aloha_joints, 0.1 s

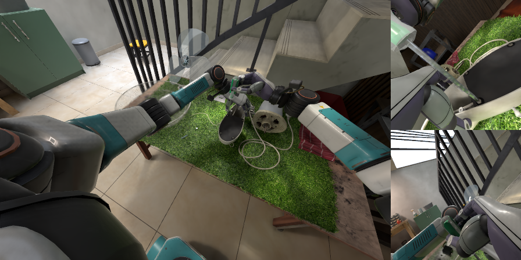R joints 77 17 -72 67 -28 38 160, 622 161 275, -48 85 -22, 81 53 25, 15, tips 15 31 121, 21 61 123, 4 60 123, -13 59 119, -27 59 108. L joints 62 24 -33 61 82 -72 -75, 697 130 93, 20 -15 -97, -13 97 -18, 71, tips 15 -6 122, 21 -96 121, 4 -88 123, -12 -87 119, -28 -88 105. Torso joints 185. Camera 175 42 544, 53 35 -77, 55 -84 0
[1.084, 0.423, -0.578, 1.066, 1.424, -1.250, -1.313, 0.76, 0.015, -0.006, 0.122, 0.021, -0.096, 0.121, 0.004, -0.088, 0.123, -0.012, -0.087, 0.119, -0.028, -0.088, 0.105, 1.346, 0.296, -1.251, 1.171, -0.488, 0.657, 2.801, 0.16, 0.015, 0.031, 0.121, 0.021, 0.061, 0.123, 0.004, 0.060, 0.123, -0.013, 0.059, 0.119, -0.027, 0.059, 0.108, 0.185]

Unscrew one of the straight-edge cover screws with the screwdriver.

[1.084, 0.422, -0.578, 1.064, 1.423, -1.248, -1.314, 0.60, 0.015, -0.021, 0.121, 0.021, -0.091, 0.122, 0.004, -0.081, 0.123, -0.012, -0.085, 0.120, -0.028, -0.088, 0.105, 1.280, 0.369, -1.243, 1.360, -0.503, 0.392, 2.810, 0.00, 0.013, 0.058, 0.110, 0.021, 0.045, 0.117, 0.004, 0.057, 0.121, -0.012, 0.057, 0.118, -0.027, 0.059, 0.108, 0.185]
